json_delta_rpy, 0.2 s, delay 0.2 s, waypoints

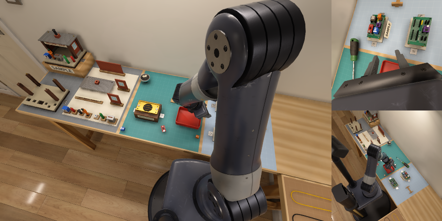R 406 74 82, 31 -50 -81, -88 -47 -5, 49. Base. Head 14 60. Camera 6 170 706, 49 12 -86, 24 -97 0

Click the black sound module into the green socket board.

{"arm": {"position": {"x": 52.5, "y": 66.8, "z": -8.4}, "rotation": {"roll": 1.2, "pitch": 1.9, "yaw": 14.8}}, "base": {"forward": 0.3, "left": -0.7, "turn_left": 0.0}, "head": {"pan": -0.7, "tilt": -0.1}}
